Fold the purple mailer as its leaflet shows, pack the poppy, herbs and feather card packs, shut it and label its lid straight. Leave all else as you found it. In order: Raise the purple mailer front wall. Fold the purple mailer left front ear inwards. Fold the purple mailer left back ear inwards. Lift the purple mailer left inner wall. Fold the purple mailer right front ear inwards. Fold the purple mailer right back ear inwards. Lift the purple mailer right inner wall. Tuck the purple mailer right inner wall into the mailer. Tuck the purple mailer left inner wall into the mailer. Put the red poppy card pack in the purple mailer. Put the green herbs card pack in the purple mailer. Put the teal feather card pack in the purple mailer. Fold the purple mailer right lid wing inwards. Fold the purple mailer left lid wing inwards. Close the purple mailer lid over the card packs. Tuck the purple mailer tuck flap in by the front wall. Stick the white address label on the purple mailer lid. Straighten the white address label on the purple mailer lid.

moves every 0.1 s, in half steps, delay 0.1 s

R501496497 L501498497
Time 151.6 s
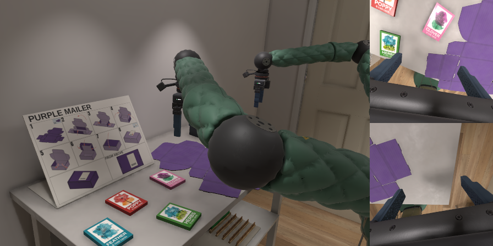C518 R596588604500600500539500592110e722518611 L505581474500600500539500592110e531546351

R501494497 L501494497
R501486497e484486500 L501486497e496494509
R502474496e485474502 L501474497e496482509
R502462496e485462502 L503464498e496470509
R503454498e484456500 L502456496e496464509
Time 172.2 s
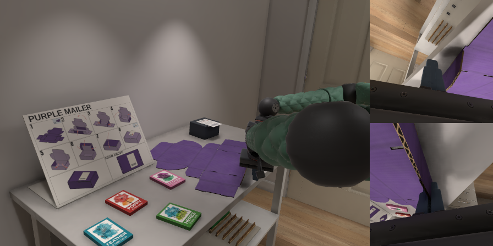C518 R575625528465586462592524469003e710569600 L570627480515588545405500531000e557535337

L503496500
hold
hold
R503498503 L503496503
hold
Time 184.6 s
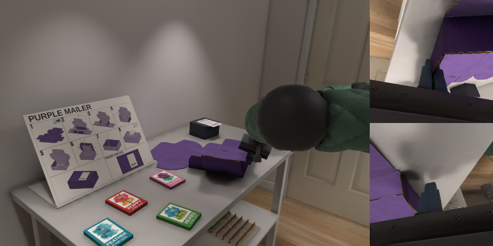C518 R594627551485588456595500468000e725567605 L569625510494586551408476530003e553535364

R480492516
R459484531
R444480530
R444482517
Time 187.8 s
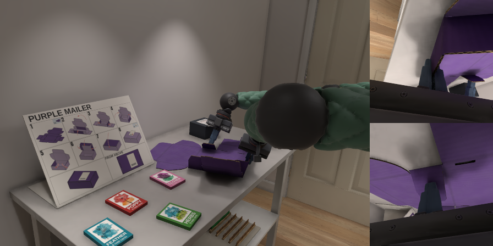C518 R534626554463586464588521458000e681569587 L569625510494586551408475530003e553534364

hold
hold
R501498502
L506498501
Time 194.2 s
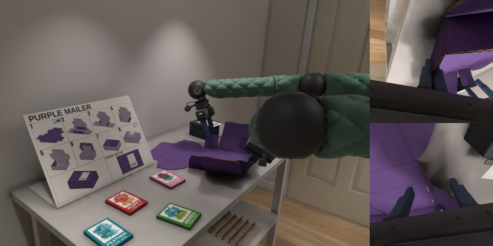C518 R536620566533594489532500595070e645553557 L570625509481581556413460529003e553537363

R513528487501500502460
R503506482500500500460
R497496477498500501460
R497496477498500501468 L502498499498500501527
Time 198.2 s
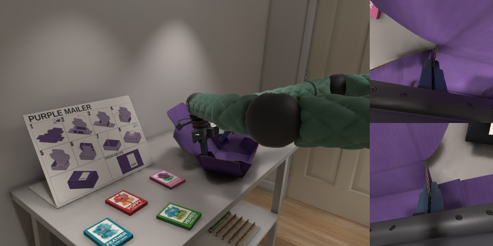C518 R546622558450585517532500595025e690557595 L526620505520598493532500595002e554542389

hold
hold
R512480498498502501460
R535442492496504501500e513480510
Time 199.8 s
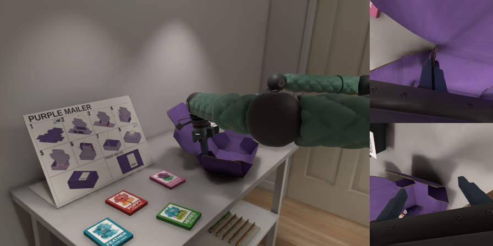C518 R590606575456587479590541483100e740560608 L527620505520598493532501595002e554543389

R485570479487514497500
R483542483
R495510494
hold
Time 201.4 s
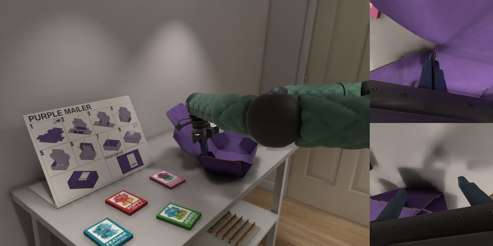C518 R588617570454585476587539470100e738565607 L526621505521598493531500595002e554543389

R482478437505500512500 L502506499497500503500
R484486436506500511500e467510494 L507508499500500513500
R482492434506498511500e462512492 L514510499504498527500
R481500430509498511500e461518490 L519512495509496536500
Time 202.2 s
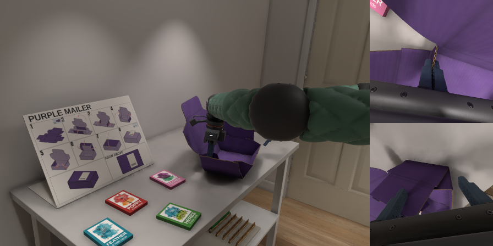C518 R581612547439578485578556473100e731569606 L531621504480598501525504597002e553535381

L518518493511496535500
L518518493511498535500
L516518492509500534500
L515516493506502523500e500504510
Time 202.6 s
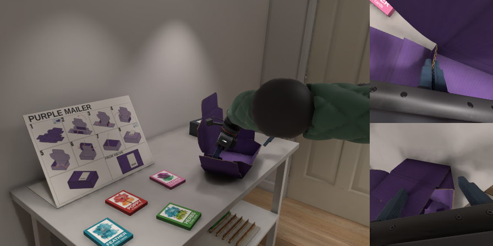C518 R581612547439578485578556473100e731569606 L533623503457590508522502597002e553534378

Le500508513
hold
R500498497
L502508496
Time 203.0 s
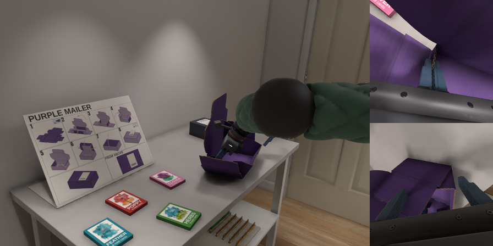C518 R581612547439578485579556473100e731568605 L534624503450586511523501597002e553534378

hold
hold
R502498499
hold
hold
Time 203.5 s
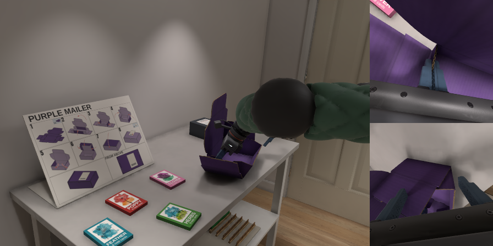C518 R582613547439578484579556473100e731568605 L534624503450586511523501597002e553534378

R498498494
R489496480503506500500
R479494468506512501500
R469494469504512499500
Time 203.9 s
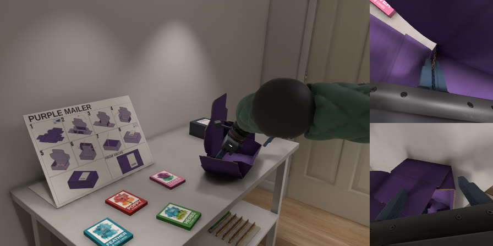C518 R580612545439578487578556471100e727569604 L534624503450586511523501597002e553534377

R465496477502508496500
R459500485499504493500
R455504493498500488500
R458510490498500481500 L503508497498502501500
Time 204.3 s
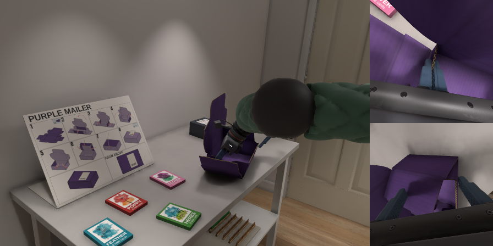C518 R573612542441581491578553467100e717570602 L534624503450586511523501597002e553534378

R462516482496502473500e417492478
R474524475495500465500e413492473
R486530473495496463500e419494471
R503530479502488467500
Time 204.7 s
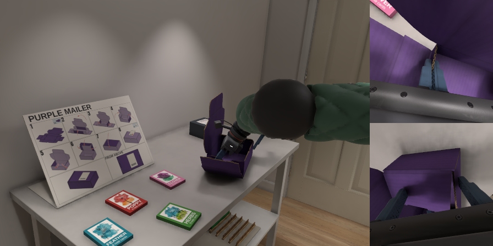C518 R566617539460591489587535466100e701568597 L534624503450586511523501597002e553534377

R522528489512476474500
R529524504519460482500
R528522518524450488500
R520518530526442494500
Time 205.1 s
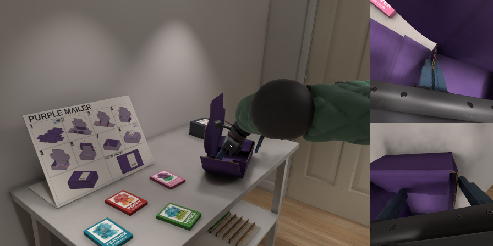C518 R570622538477597492597522488101e697565596 L534624503450586511523501597002e553534377

R511516532529438497479e489480499
R500512531528440500500e486476499
R490506532530440502500
R483504530531440503500
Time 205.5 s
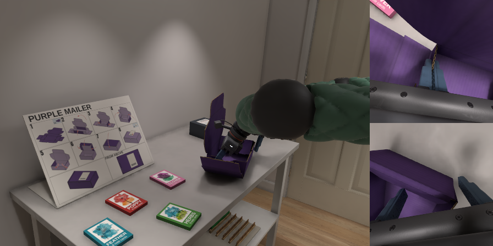C518 R571626545479598503591519536082e696560597 L534624503450586511523501597002e553534377

R477502529532440507470
R472500523532442510500
R471500518530442511500e486488496
R469496513531442513500e489488496 Le504506517
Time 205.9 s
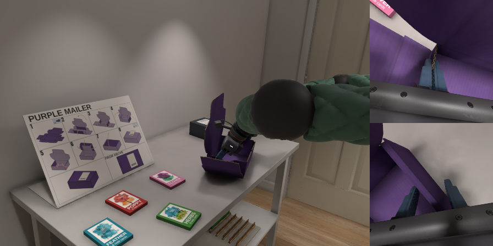C518 R565627550470594513565510575050e695556597 L535624503450586511523501597002e553534377

R470496511530446514500e489490496
R481498505518468509500e492498496
R494498502507488502500
hold
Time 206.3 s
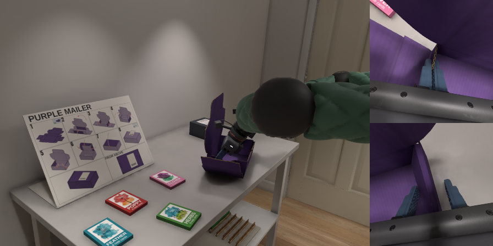C518 R560626552458589517538500593050e695554597 L535624503450586511523501597002e553534378

R502498499
R502498499500500503474 L500508497497500497500
R500502500503498510500 L499506498495500494500
R497504503507496515500 L499506498493500488500
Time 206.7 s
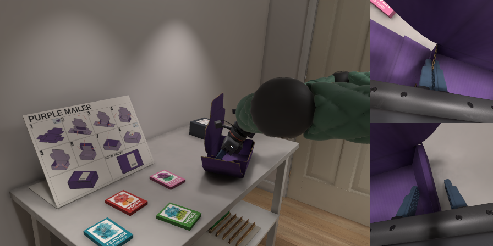C518 R560626552456588517537500593050e696555598 L535624503450586511523501597002e553533378

R495506504508494519500 L499506498
R495504504507494518500 L500506497496500495500
R498504501505496512500 L500508497
hold
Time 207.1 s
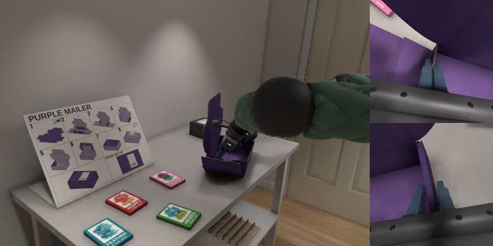C518 R559628553445581519534500594024e700558599 L534623503454588510523501597002e553533378

hold
R502500499500500500484
hold
hold
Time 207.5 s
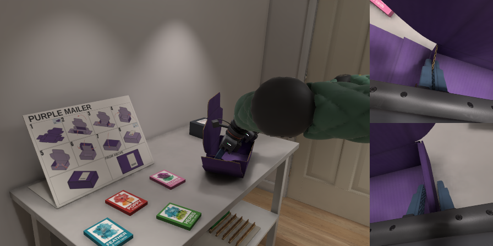C518 R559628553444581519533500594010e700558599 L534623503454589510523501597002e553533378

hold
hold
hold
R500512497
R500524497
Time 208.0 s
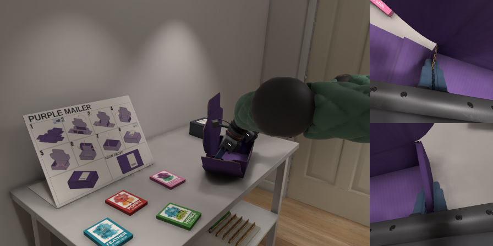C518 R559628553444581519533500594009e700558599 L534623503454589509523501597002e553533378

R500536497
R500544497
R500542497e487522490
R499540498
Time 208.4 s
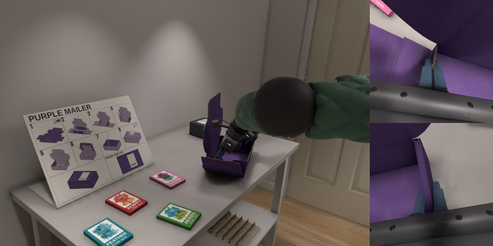C518 R559630553446582519533500594010e699559598 L534623503454588510523501597002e553534378

hold
hold
hold
hold
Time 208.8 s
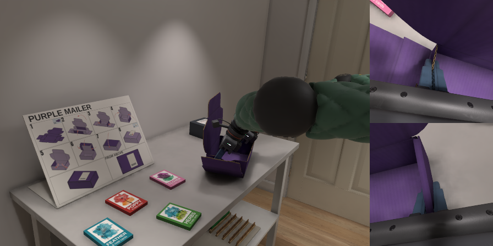C518 R560630553447583519533500594009e699558598 L534623503454588510523501597002e553534378

hold
hold
hold
hold
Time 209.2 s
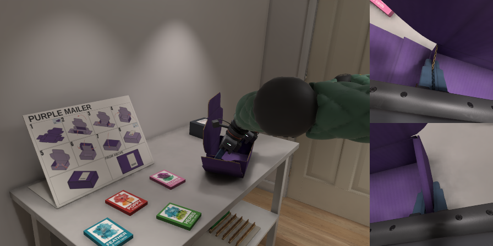C518 R560630553448583519533500594010e698558598 L534623503454588510523501597002e553534378

hold
R494532499503500510500
hold
hold
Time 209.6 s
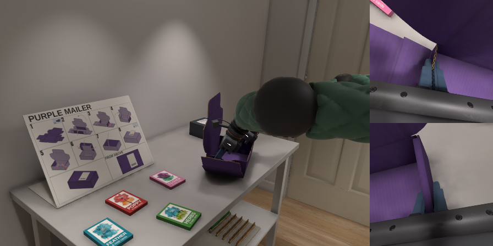C518 R560630553448583519533500594010e698558598 L534623503454588510523501597002e553534378

R494534499503500510504
hold
hold
R494528499
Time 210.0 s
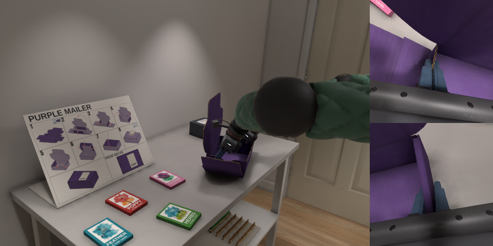C518 R560630553448583518533500594014e698558598 L534623503454588510523501597002e553534378

R494506499
R494484499
R494480499
hold
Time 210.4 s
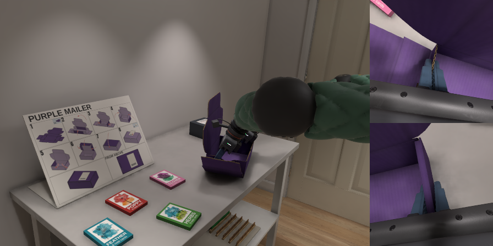C518 R559628553446582519533500594014e699558599 L534623503454588509523502597002e553534378

hold
R503494497
hold
hold
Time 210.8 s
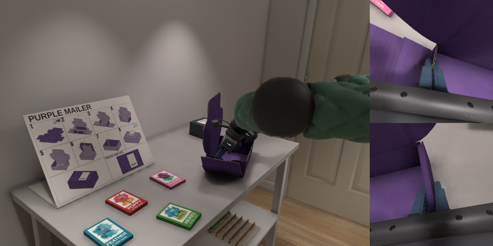C518 R559628553444581520533500594014e700558599 L534623503454588510523501597002e553533378

hold
R503498500
hold
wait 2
R502504499500500500495 L500508497496500498522
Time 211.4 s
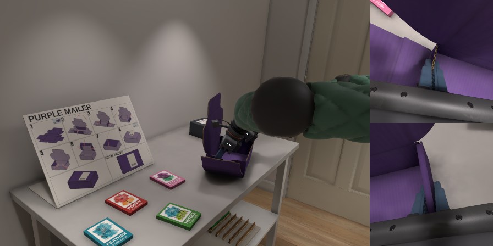C518 R559628553444581520533500594014e700558599 L534623503454588510523501597002e553533378

R502508499 L503500495499500498500
L516464484502502499500
R502502499500500500497 L527420470506502501496
L522412445514506501500
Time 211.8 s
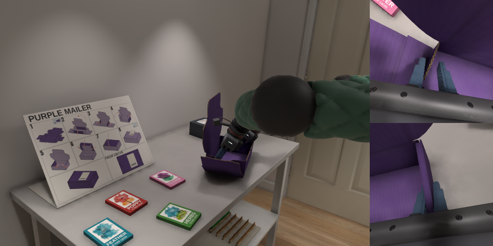C518 R559629553444581519533500594009e700559599 L537617500455588511524500597024e553530373

L507420427523508502500
L493438410528508503500
L490458405533508502500e525512353
L487484402537504501500
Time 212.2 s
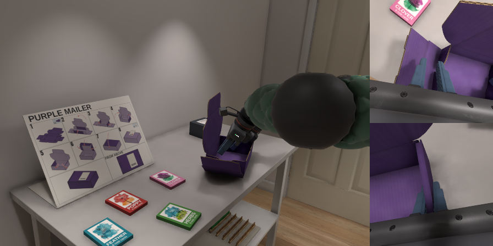C518 R559629553444581519533500594009e701559599 L536602480454582534530478593020e556528342

L485508406536500499500
L482528427530498499500
L479538458523498499500
L474546493513500500500
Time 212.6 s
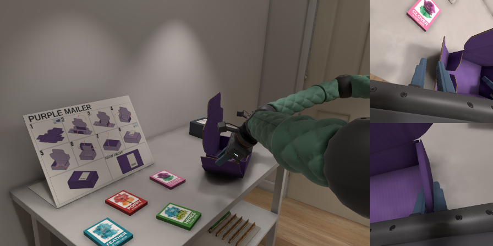C518 R559629553444581520533500594009e701559599 L533608467454574549529461587020e564537318

L471546516
L483528517
L495510507
hold
